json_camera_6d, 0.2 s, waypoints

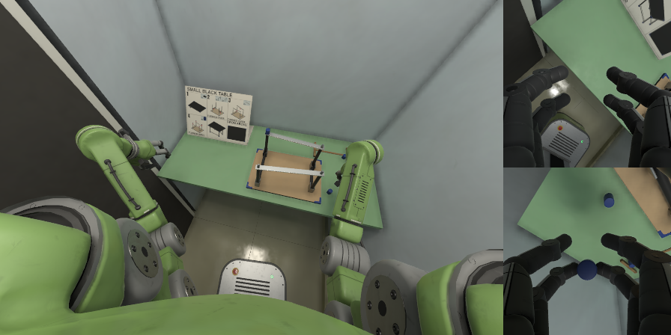R 421 63 719, 33 41 85, -53 -67 53, 32, tips 19 -24 147, 18 23 146, -18 16 144, -18 -17 145. L -372 -42 667, 1 7 100, 82 -57 3, 42, tips 19 29 147, 18 -29 147, -18 -28 147, -18 29 147. Base. Camera 830, 0 -56 -83
{"right": {"position": [0.421, 0.063, 0.719], "rotation": [-0.783, 0.622, 0.003, -0.526, -0.666, 0.529], "gripper": 0.032, "thumb": [0.019, -0.024, 0.147], "index": [0.018, 0.023, 0.146], "middle": [-0.018, 0.016, 0.144], "ring": [-0.018, -0.017, 0.145]}, "left": {"position": [-0.372, -0.042, 0.667], "rotation": [-0.574, -0.816, 0.065, 0.819, -0.573, 0.029], "gripper": 0.042, "thumb": [0.019, 0.029, 0.147], "index": [0.018, -0.029, 0.147], "middle": [-0.018, -0.028, 0.147], "ring": [-0.018, 0.029, 0.147]}, "base": [0.000, 0.000, 0.000]}

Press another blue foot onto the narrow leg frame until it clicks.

{"right": {"position": [0.415, 0.057, 0.715], "rotation": [-0.683, 0.725, -0.087, -0.649, -0.548, 0.528], "gripper": 0.032, "thumb": [0.019, -0.024, 0.147], "index": [0.018, 0.024, 0.146], "middle": [-0.018, 0.001, 0.138], "ring": [-0.018, -0.001, 0.138]}, "left": {"position": [-0.372, -0.042, 0.667], "rotation": [-0.574, -0.816, 0.066, 0.819, -0.574, 0.028], "gripper": 0.042, "thumb": [0.019, 0.029, 0.147], "index": [0.018, -0.029, 0.147], "middle": [-0.018, -0.029, 0.147], "ring": [-0.018, 0.029, 0.147]}, "base": [0.000, 0.000, 0.000]}
